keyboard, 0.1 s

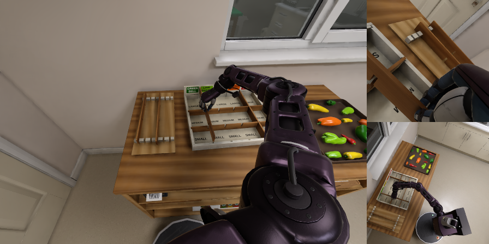R 118 494 515, 1 100 0, -98 1 -19, 1, tips 14 34 104, 17 48 105, 3 48 105, -10 49 102, -24 53 92. Base. Head -34 49. Camera 583, 0 75 66, 100 0 0

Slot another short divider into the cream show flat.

> x1
